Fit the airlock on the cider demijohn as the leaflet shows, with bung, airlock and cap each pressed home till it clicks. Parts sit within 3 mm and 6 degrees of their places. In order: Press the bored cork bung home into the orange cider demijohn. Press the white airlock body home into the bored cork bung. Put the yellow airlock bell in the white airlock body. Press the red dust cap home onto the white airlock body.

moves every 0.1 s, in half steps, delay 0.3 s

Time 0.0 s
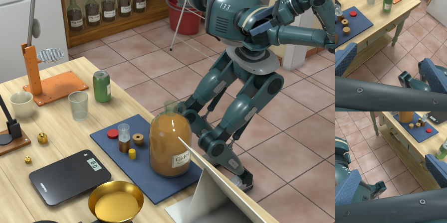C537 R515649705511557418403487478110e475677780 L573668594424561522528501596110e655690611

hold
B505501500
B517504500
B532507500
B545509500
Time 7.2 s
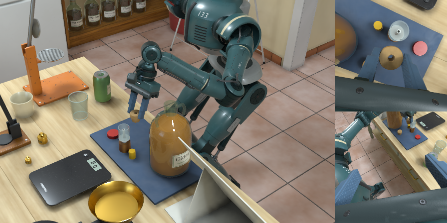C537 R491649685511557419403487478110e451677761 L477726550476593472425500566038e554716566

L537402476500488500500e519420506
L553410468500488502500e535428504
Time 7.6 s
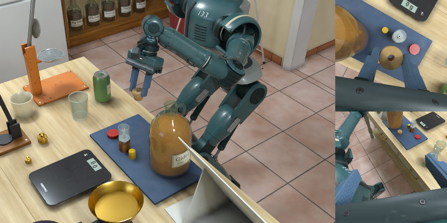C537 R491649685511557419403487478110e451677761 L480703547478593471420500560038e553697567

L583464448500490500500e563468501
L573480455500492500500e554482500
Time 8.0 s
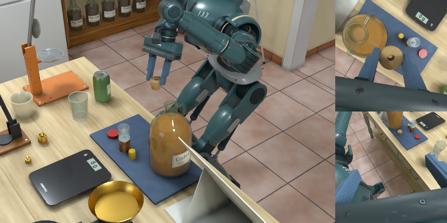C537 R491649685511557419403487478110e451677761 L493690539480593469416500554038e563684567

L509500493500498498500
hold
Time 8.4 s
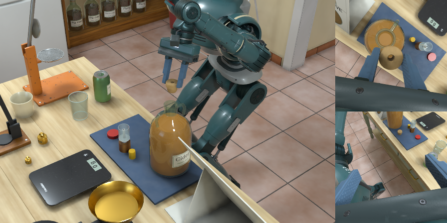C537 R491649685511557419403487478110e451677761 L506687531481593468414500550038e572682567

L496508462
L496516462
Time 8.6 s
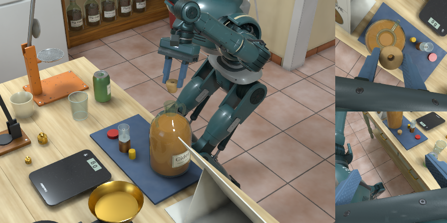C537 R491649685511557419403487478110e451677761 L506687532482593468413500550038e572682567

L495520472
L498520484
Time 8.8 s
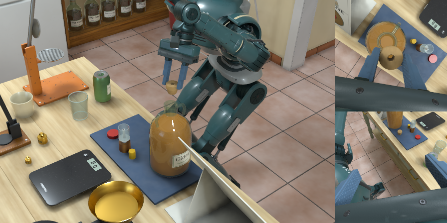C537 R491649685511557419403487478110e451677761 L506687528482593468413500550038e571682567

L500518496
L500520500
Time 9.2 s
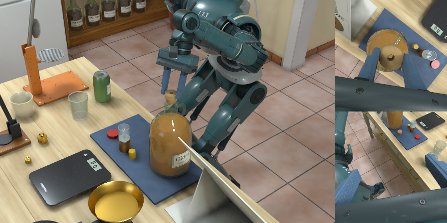C537 R491649685511557419403487478110e451677761 L505692523482593468413500550038e570683567

L500520500
L500520500
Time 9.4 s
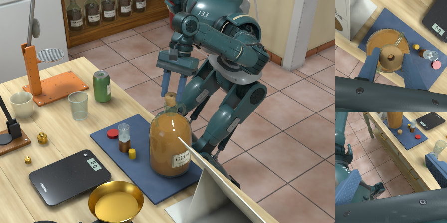C537 R491649685511557419403487478110e451677761 L505694523482593468413500550038e571684566

L500520500
hold
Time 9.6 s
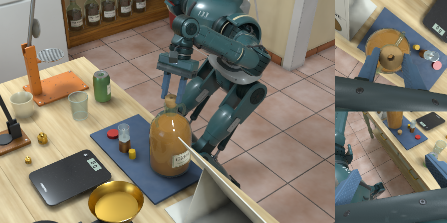C537 R491649685511557418403487478110e451677761 L505695524481593468413500550038e572685566

hold
L500506500
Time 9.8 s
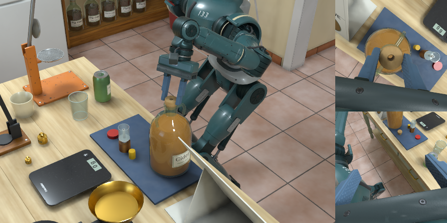C537 R491649685511557418403487478110e451677761 L505697524481593467413500550038e573686566

L500502500504500498510
L500500500502500498506
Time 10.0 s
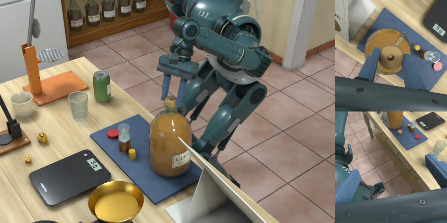C537 R491649685511557418403487478110e451677761 L505697524481592467413500550038e573687566

hold
L500498500
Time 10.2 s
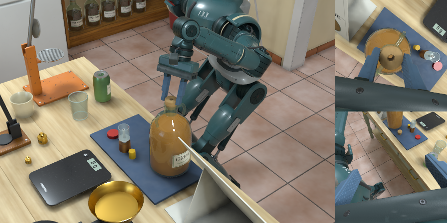C537 R491649685511557419403487478110e451677761 L505697524481593468413500550038e573686566

L500496500
L498482498
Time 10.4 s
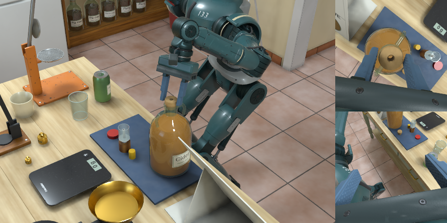C537 R491649685511557419403487478110e451677761 L505697524482593468413500550044e573686566

L498470496500500500492
L495476494
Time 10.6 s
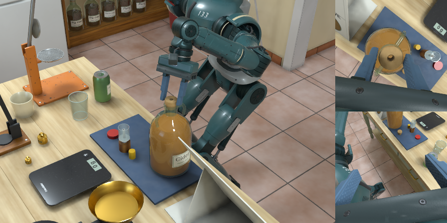C537 R491649685511557419403487478110e451677761 L505697524482593468413500550044e572686566

L495492493
L497498494
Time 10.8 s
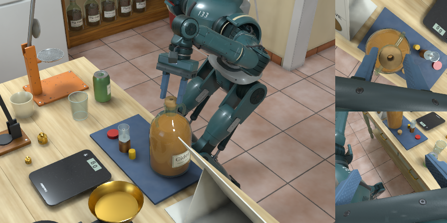C537 R491649685511557419403487478110e451677761 L505694523482593468413500550039e572685566

L500500498
hold
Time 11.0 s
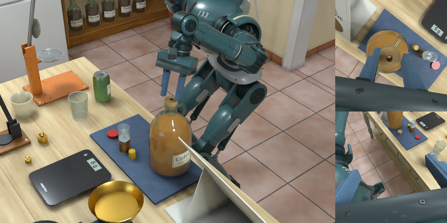C537 R491649685511557419403487478110e451677761 L504692523482593468413500550036e570684567

L500500500500500502484
L500502500
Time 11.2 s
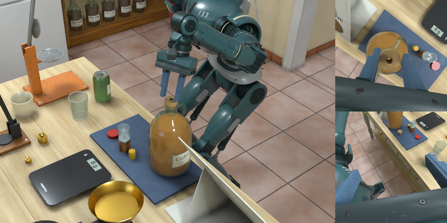C537 R491649685511557419403487478110e451677761 L504692522482593468413500550036e569683567

hold
hold
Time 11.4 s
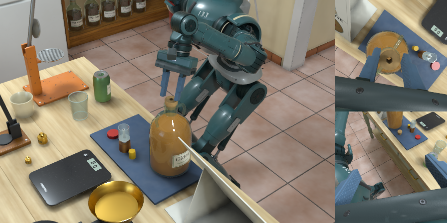C537 R491649685511557419403487478110e451677761 L504692522482593468413500550036e569683567

L500502500
L500508500
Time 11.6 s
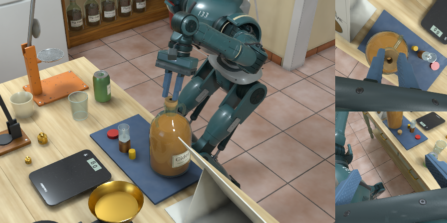C537 R491649685511557419403487478110e451677761 L504692522481593468413500550022e569684567

L500514500
L500520500
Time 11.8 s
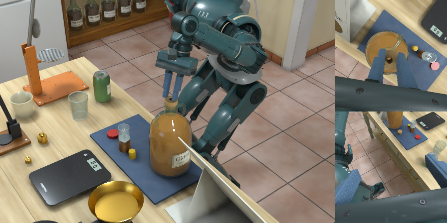C537 R491649685511557419403487478110e451677761 L504692522481593468413500550020e569684567

L500528500
L500538498
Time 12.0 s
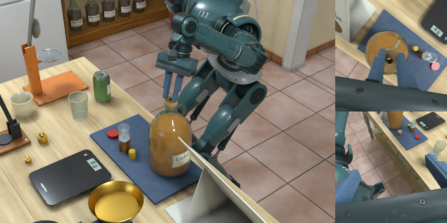C537 R491649685511557419403487478110e451677761 L504693522481593468413500550020e570684567

L500542496
L500538498
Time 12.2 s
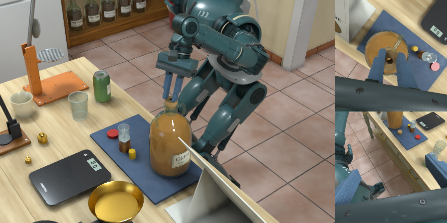C537 R491649686511557418403487478110e451677761 L504694522480592467413499550020e571685566

hold
hold
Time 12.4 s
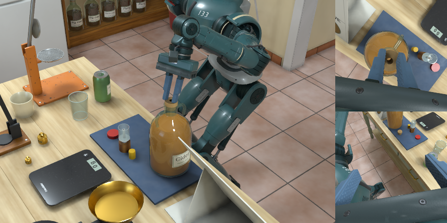C537 R491649686511557418403487478110e451677761 L504695522480592466413499550020e572686566

L502510516507500493540
L500488536
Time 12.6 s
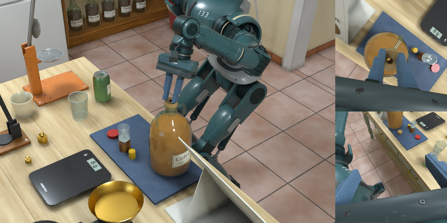C537 R491649686511557418403486478110e451677761 L504695522479592466413499550020e572686566

L485482564504502498500
L469484584e492490503
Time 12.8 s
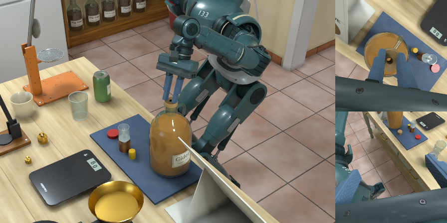C537 R491649686511557418403487478110e451677761 L504695522479592466413499550020e572686566

L455504586e486490504
L447522579500500500500
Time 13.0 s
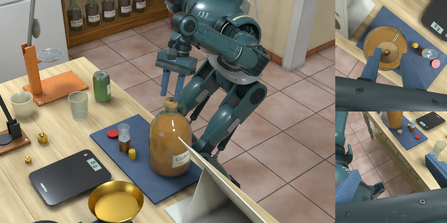C537 R491649685511557419403487478110e451677761 L504693527482593468413500550038e571685566

L441540565
L437554549500502500500
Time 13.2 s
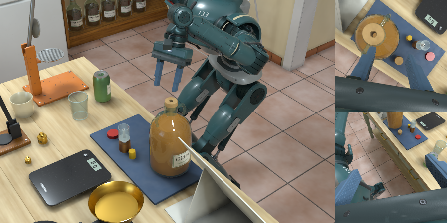C537 R491649685511557419403487478110e451677761 L500692537481593468414500551056e571684567

L435566528
L435576512
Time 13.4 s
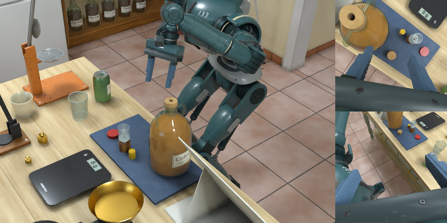C537 R491649685511557419403487478110e451677761 L493695546481593467414500551060e568684567

L439578499
L445574490498502502500
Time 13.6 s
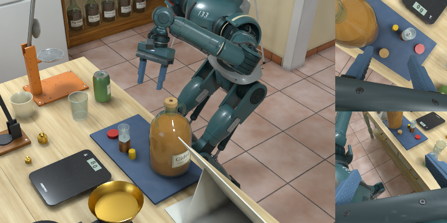C537 R491649685511557419403487478110e451677761 L487702550481593467414500551060e564685567

L456564487
L466550488
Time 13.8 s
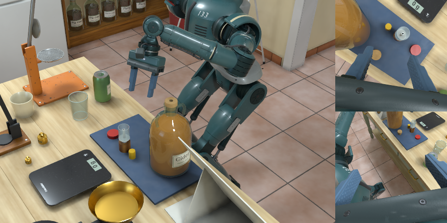C537 R491649685511557419403487478110e451677761 L481708551481593468414500551060e560687567

L483526492
L496508496
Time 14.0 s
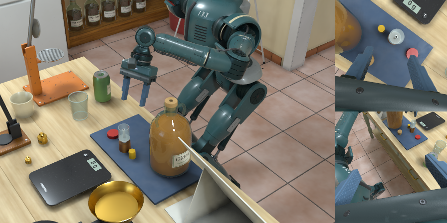C537 R491649685511557419403487478110e451677761 L474719550481593467414500551060e556690567

hold
L500500500
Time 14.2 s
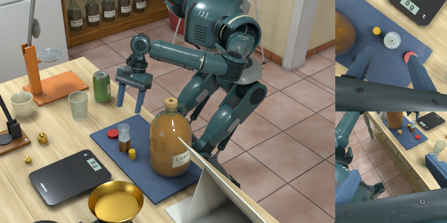C537 R491649685511557419403487478110e451677761 L471723549481593468414500551060e554692567

L498504498500500500490
L493528491
L490554481
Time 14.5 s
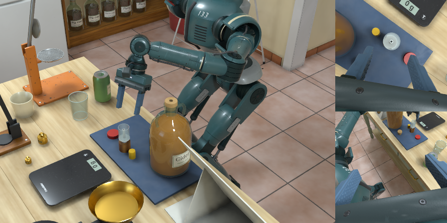C537 R491649685511557419403487478110e451677761 L470724548480592467414500552060e553692567

L487570475e498518498
L485572476
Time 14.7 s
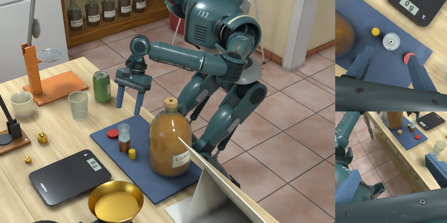C537 R491649685511557419403487478110e451677761 L470724548480592467414500552056e553692567

L488558481
L492542487
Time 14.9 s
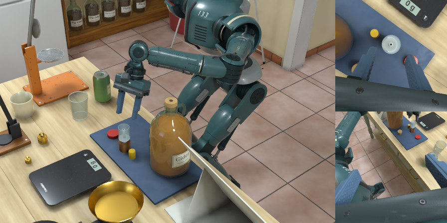C537 R491649685511557419403487478110e451677761 L469728547480592467414500552050e553695567

L495522493
hold
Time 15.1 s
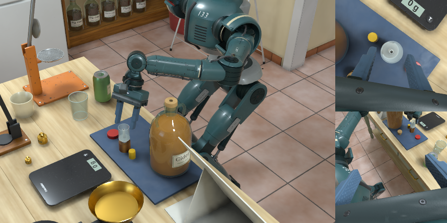C537 R491649685511557419403487478110e451677761 L468736544480593468414500551050e552697567

hold
L502498500500500500460
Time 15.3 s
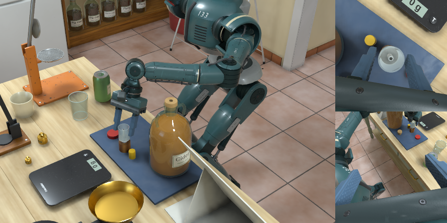C537 R491649685511557419403487478110e451677761 L466743542480593468414500551050e551699567

L502500500500500500460
L500500500500500500460
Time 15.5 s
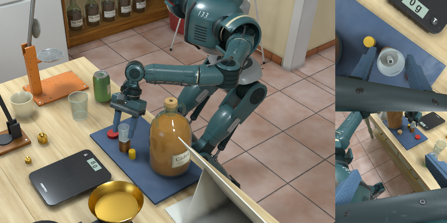C537 R491649685511557419403487478110e451677761 L466743542480593468414500551050e551699567

L500500500500500500461
hold
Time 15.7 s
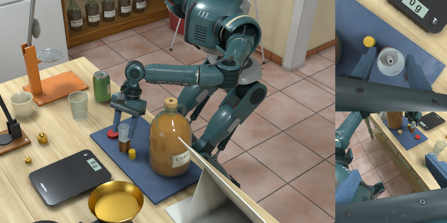C537 R491649685511557419403487478110e451677761 L466743542480593468414500551048e551699567

hold
hold
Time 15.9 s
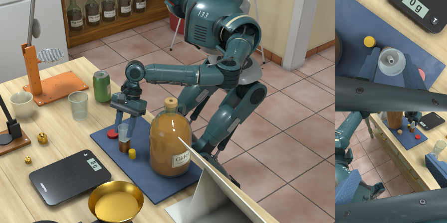C537 R491649685511557419403487478110e451677761 L466743542480592468414500551037e551699567

hold
L500464500
L500426500
L500402502
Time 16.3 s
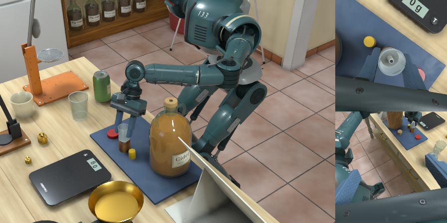C537 R491649685511557419403487478110e451677761 L466743542480592468414500552037e551699567

L504396500
L510394497
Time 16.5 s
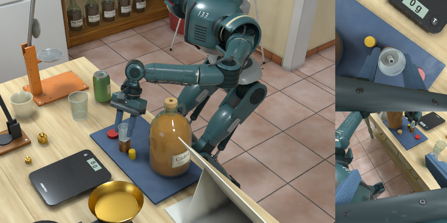C537 R491649685511557419403487478110e451677761 L466740542480593468414500551037e551698567

L514394496
L524396495500498500500
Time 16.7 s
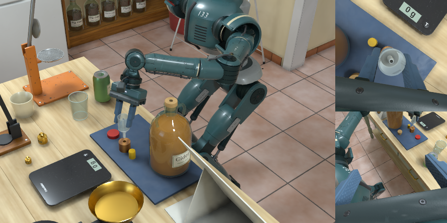C537 R491649685511557419403487478110e451677761 L466733542480592468414500552037e550694568

L533398490
L545406487
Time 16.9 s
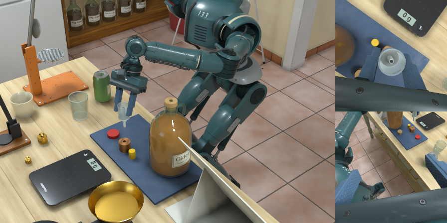C537 R491649685511557419403487478110e451677761 L467718541480592468414500552037e549689569

L558412483
L570424480
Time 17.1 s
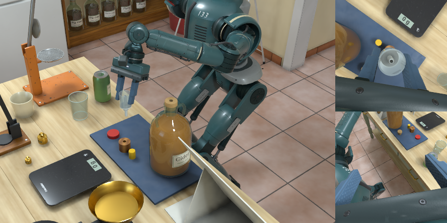C537 R491649685511557419403487478110e451677761 L470706541480593468414500551037e548684571

L578434479500498500500
L586446476e550480494
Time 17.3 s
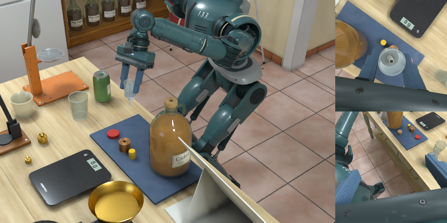C537 R491649685511557419403487478110e451677761 L474696539480592468414499551037e550680572

L590454476e560478497
L578468479e554484498
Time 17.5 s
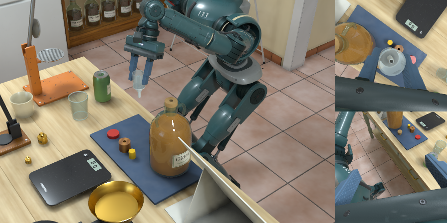C537 R491649685511557419403487478110e451677761 L482687537480592467414500551037e553677572

L560482483e544488499
L533492490e526492501
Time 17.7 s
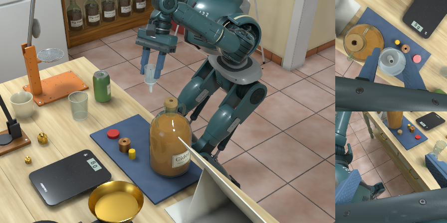C537 R491649685511557419403487478110e451677761 L492680534480592467414499551037e559675571

L510498497
L500500500500498498500
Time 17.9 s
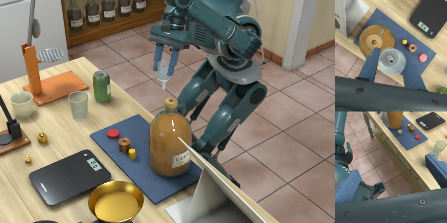C537 R491649685511557419403487478110e451677761 L500677532480592467414499551037e565673571

hold
L500500496
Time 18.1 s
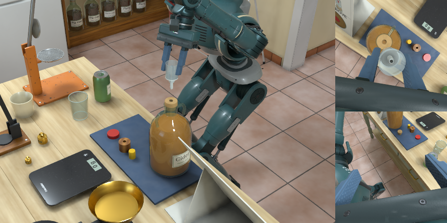C537 R491649685511557419403487478110e451677761 L505676531480592467414500551037e569672571

L498502482
L496506466
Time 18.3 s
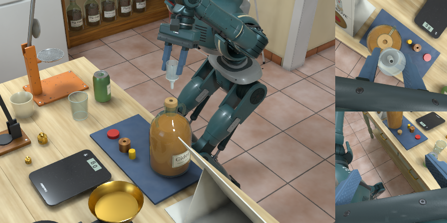C537 R491649685511557419403487478110e451677761 L505676531480592467414500551037e569672571

L498510464
L499512472
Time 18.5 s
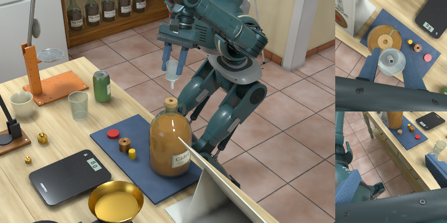C537 R491649685511557419403487478110e451677761 L505676531481592467413500550037e569672571

L498514484
L499516494
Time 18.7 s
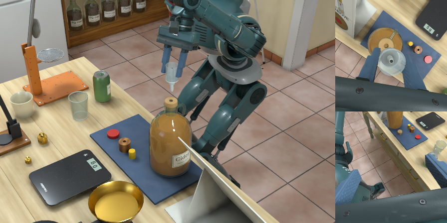C537 R491649685511557419403487478110e451677761 L504676527481593467413500550037e567672572

L500518500
L500520500
